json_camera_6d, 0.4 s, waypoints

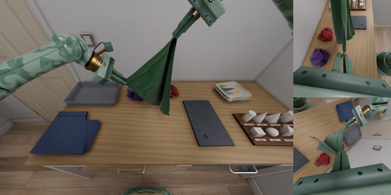R 104 -218 344, -57 46 68, -79 -55 -29, 2. L -103 -73 454, 63 39 67, -2 87 -48, 9. Base. Head 0 46. Camera 598, 0 -70 -72
{"right": {"position": [0.104, -0.218, 0.344], "rotation": [-0.238, 0.698, -0.675, -0.785, -0.547, -0.290], "gripper": 0.002}, "left": {"position": [-0.103, -0.073, 0.454], "rotation": [0.773, -0.292, -0.563, -0.022, 0.875, -0.484], "gripper": 0.009}, "base": [0.000, 0.000, 0.000], "head": [-0.001, 0.800]}

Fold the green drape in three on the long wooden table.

{"right": {"position": [0.116, -0.221, 0.358], "rotation": [-0.458, 0.583, -0.671, -0.675, -0.719, -0.165], "gripper": 0.000}, "left": {"position": [-0.115, -0.106, 0.446], "rotation": [0.843, -0.218, -0.491, -0.008, 0.909, -0.417], "gripper": 0.005}, "base": [0.000, 0.000, 0.000], "head": [-0.002, 0.800]}
